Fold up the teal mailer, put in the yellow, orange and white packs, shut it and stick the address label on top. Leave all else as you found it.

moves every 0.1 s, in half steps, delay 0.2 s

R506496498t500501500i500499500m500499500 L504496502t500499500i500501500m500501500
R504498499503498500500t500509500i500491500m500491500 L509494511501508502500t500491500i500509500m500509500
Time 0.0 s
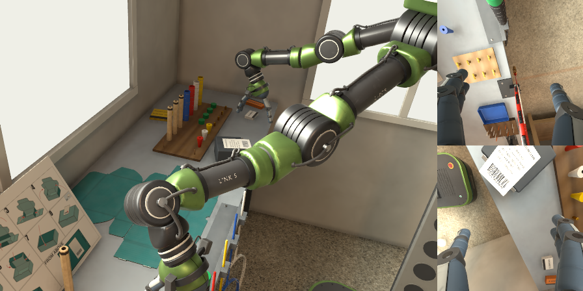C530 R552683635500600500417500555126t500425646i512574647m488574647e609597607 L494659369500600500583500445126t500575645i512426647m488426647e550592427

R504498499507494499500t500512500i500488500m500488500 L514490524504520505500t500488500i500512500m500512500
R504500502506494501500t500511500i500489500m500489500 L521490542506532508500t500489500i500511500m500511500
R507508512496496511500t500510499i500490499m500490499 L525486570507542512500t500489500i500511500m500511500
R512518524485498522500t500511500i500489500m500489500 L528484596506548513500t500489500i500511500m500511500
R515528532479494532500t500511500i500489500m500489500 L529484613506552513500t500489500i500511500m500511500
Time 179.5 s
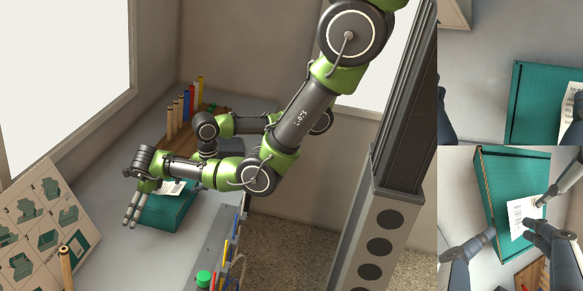C530 R489698524453587516417450525041t500470645i512528646m488528646e584633537 L455709502482598500525505597126t500603627i512398628m488399630e535628447

hold
hold
Lt500499500
R500500500
Lt500500501
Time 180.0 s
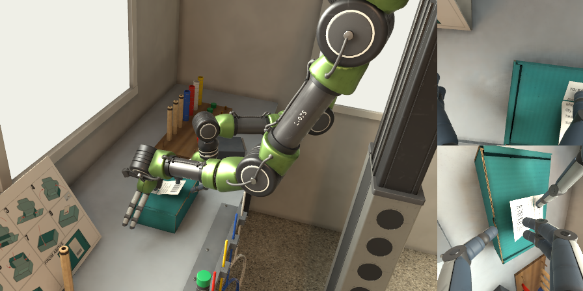C530 R489698524453587516417450525040t500471645i512528646m488528646e584633537 L455709502482598500526505597126t500603627i512398628m488399630e535628447

Lt500501500
hold
Lt500497502
R501498502 Lt500496503
Lt500495504
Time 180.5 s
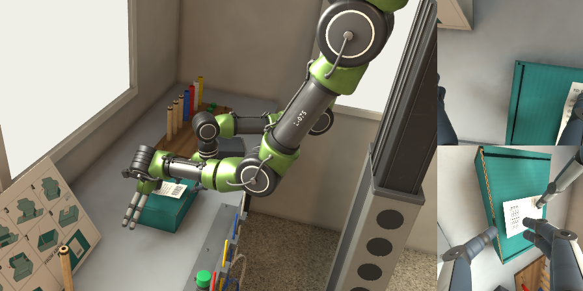C530 R489698524453587516417450525040t500471645i512528646m488528646e584633537 L455709501482598500525505597126t500606624i512398628m488399630e535628447

R510492503t500491500i500509500m500509500 L502494499t500495504
R523480500t500483500i500517500m500517500 L500474497491502502500t500496503
R547462501t500476500i500524500m500524500 L504464515493504501500
R569444506t500473500i500528500m500527500 L513470548t500498501
R581440512t500474500i500526500m500526500 L520492563t500502499
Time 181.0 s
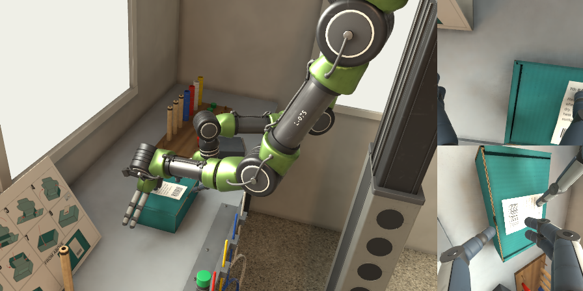C530 R490697524453587516417450525053t500464646i512534647m488534646e586633537 L455708502482598499526506596126t500602628i512398628m488399630e535628447

R575448517t500478500i500523500m500523500 L517518550t500503498
R552466514t500487500 L513532526498500501500t500503497
R527482509t500492499i500508499m500508499 L505528509
Rm500503500 L501518502t500501499
hold
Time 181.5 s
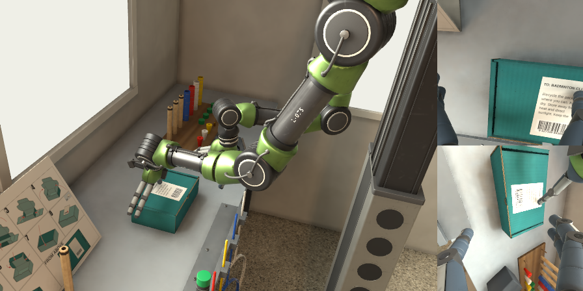C530 R504686526453587516417450525126t500428646i512571647m488571647e600633541 L458707511481598496527509596126t500602627i512398628m488399630e534627451

Rt500499500 Lt500503498
hold
L504496499
L509472498t500498502
L524464491t500497503
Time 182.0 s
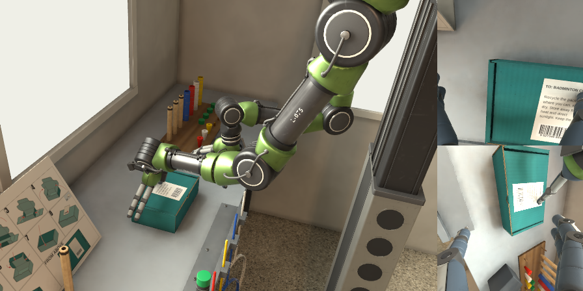C530 R505685527453587516417450525126t500425645i512574646m488574647e601633541 L457709511481598499527506596126t500606624i512398628m488399630e533627451

L550472483
L561498480
L548522483
L524532491
L509528498
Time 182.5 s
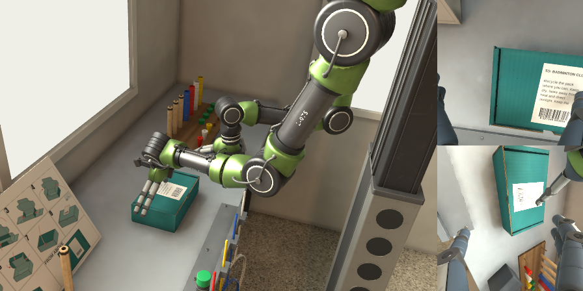C530 R505685527453587516417450525126t500425645i512574646m488574647e601633541 L465705509481598497527509596126t500603627i512398628m488399630e542630447

L503518500
hold
Lt500497502
hold
L503494498t500496503
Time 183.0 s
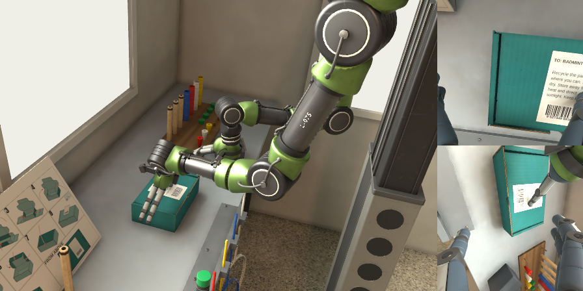C530 R505685527453587516417450525126t500425645i512574646m488574647e601633541 L467709508481598498527507596126t500605625i512398628m488399630e542630447

L502474493
L496468475
L486472450
L484496441t500502499
L487520454t500502498
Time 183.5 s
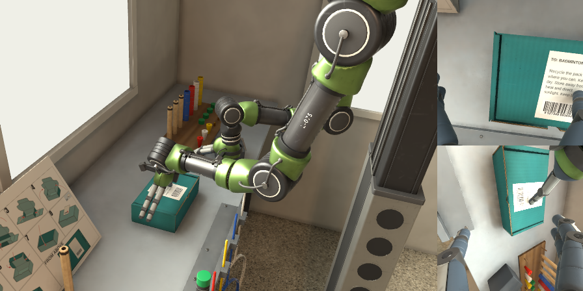C530 R505685527453587516417450525126t500425645i512574646m488574647e601633541 L466705506481598497527508596126t500601628i512398628m488399630e544631445

L496532475
L498528491t500501499
L500516497
hold
hold
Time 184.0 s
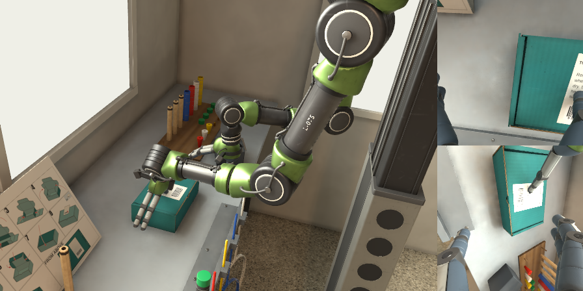C530 R505685527453587516417450525126t500425645i512574646m488574647e601633541 L464708499481598498527508596126t500602627i512398628m488399630e543631444

hold
L504496502
L506474501
L522466495t500498502
L550472486
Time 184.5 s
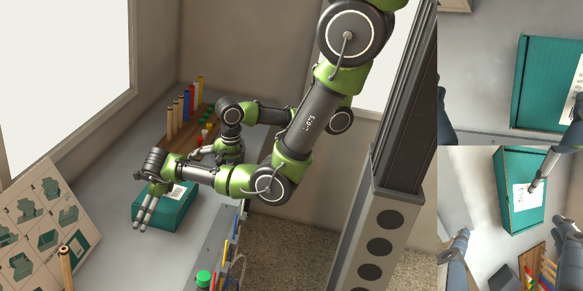C530 R505685527453587516417450525126t500425645i512574646m488574647e601633541 L464709499482598499527507596126t500604626i512398628m488399630e544631443

L562498481t500499501
L549522484
L527532492t500501499
L509528498
L503518500
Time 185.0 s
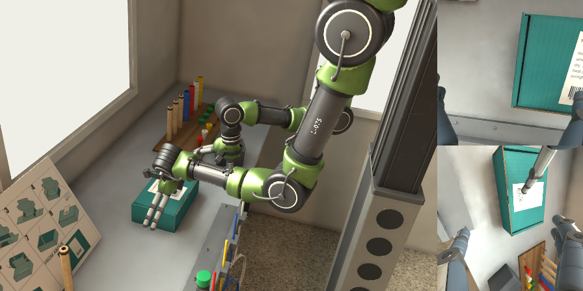C530 R505685527453587516417450525126t500425645i512574646m488574647e601633541 L473707496481598497527509596126t500602627i512398628m488399630e552633439

Lt500499501
hold
Lt500498502
L503494500t500497502
L504474502
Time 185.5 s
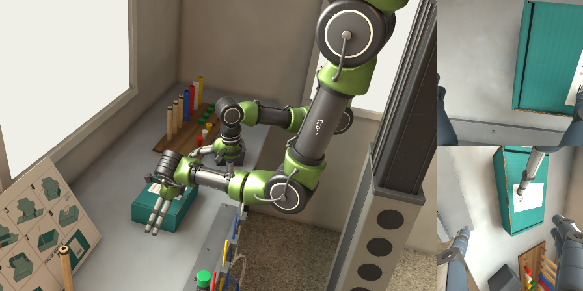C530 R505685527453587516417450525126t500425645i512574646m488574647e601633541 L473709496481598499527506596126t500605625i512398628m488399630e552632439

L508466519t500497502
L517472548
L521494558t500503498
L515520544
L509532524
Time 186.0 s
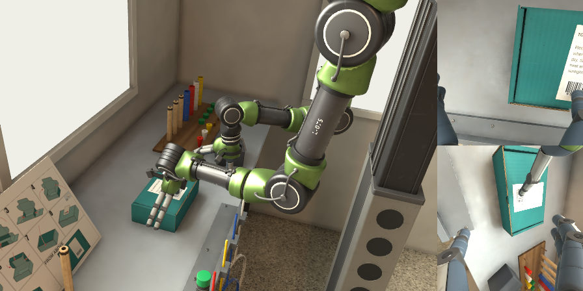C530 R505685527453587516417450525126t500425645i512574646m488574647e601633541 L474705499481598497527508596126t500599629i512398628m488399630e552633440

L503528508
L503516500
L503512498
hold
Lt500497502
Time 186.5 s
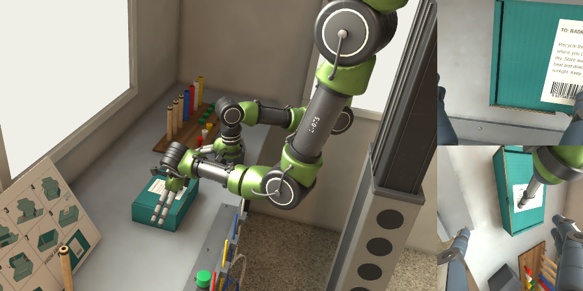C530 R505685527453587516417450525126t500425645i512574646m488574647e601633541 L476709505481598498527508596126t500605625i512398628m488399630e550632442

hold
Lt500497503
L502504496
L503486495
L503462495
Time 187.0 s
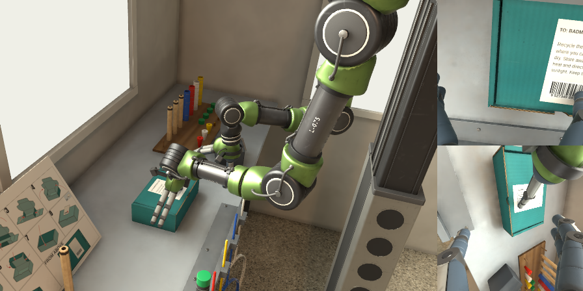C530 R505685527453587516417450525126t500425645i512574646m488574647e601633541 L476709506481598499527506596126t500603627i512398628m488399630e550632442

L505432483t500497502
L505410468t500499500
L509400441t500501499
L512404419
L513420413
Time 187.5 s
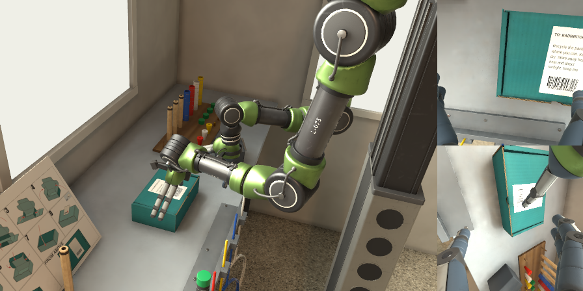C530 R505685527453587516417450525126t500425645i512574646m488574647e601633541 L476698502481598497527508596126t500601628i512398628m488399630e555633438

R502500499 L510442420
L508468445
hold
hold
hold
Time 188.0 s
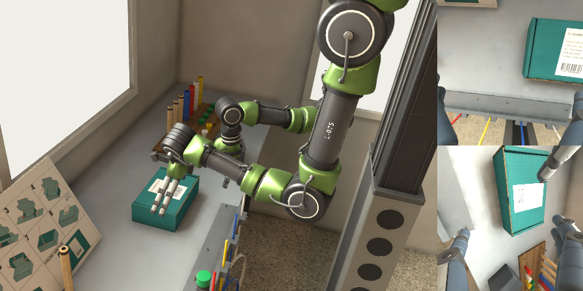C530 R505685527453587516417450525126t500425645i512574646m488574647e601633541 L478684487481598497527508596126t500603627i512398628m488399630e561633434

hold
hold
hold
hold
hold
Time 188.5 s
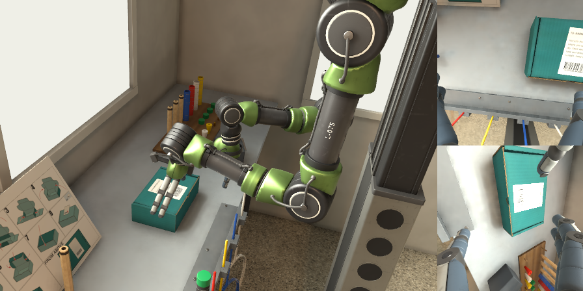C530 R505685527453587516417450525126t500425645i512574646m488574647e601633541 L478684486481598496527509596126t500603627i512398628m488399630e561633434

hold
hold
hold
hold
hold
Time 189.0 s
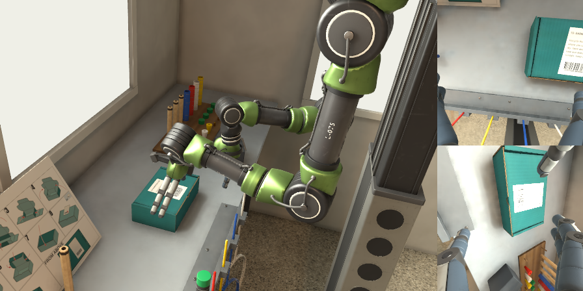C530 R505685527453587516417450525126t500425645i512574646m488574647e601633541 L478684486481598496527509596126t500603627i512398628m488399630e561633434

done
